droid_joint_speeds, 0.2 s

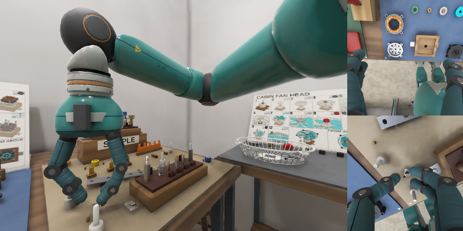R joints 93 59 -56 128 -92 99 28, 389 -122 36, 1 0 -100, -50 -87 -1, 15, tips 0 -17 145, 12 15 147, -12 16 147. L joints 142 90 -84 108 -60 106 -39, 423 285 272, 0 0 -100, 0 -100 0, 126, tips 0 75 145, 12 -74 147, -12 -74 147. Torso joints 389. Base. Head -46 1. Camera 159 -65 158, 70 -72 -2, -72 -70 0

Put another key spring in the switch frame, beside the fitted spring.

[-0.11, -0.03, -0.08, 0.00, -0.17, -0.07, -0.02, 0.88, 0.000, 0.000, 0.000, 0.000, 0.000, 0.000, 0.000, 0.000, 0.000, 0.00, 0.00, 0.00, 0.00, 0.00, 0.00, 0.00, 0.00, 0.000, 0.000, 0.000, 0.000, 0.000, 0.000, 0.000, 0.000, 0.000, 0.000, 0.000, 0.000, 0.00, 0.00, 0.00]
